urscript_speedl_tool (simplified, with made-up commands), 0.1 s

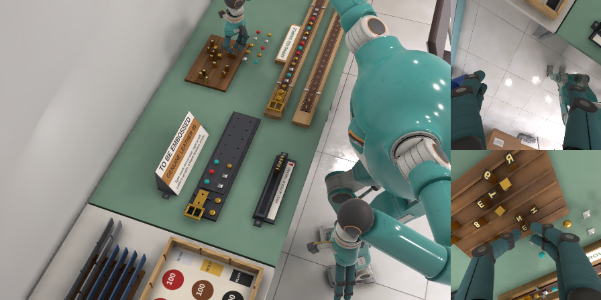R 34 1333 1457, 2 100 5, 74 -5 67, 14, tips 0 -16 146, 12 15 147, -12 16 147. L 258 1159 523, 0 100 0, -9 0 100, 126, tips 0 75 145, 12 -74 147, -12 -74 147. Base. Camera 1394, 0 80 60, 100 0 0

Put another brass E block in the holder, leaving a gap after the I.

right: speedl(in_tool([-0.012, -0.012, 0.029, 0.09, -0.01, -0.08]), a=5)
right: rq_move(227)
right: set_thumb([0.000, 0.000, 0.000])
right: set_index([0.000, 0.000, 0.000])
right: set_middle([0.000, 0.000, 0.000])
left: speedl(in_tool([0.000, 0.000, 0.000, 0.00, 0.00, 0.00]), a=5)
left: rq_move(0)
left: set_thumb([0.000, 0.000, 0.000])
left: set_index([0.000, 0.000, 0.000])
left: set_middle([0.000, 0.000, 0.000])
set_base([0.000, 0.000, 0.00])
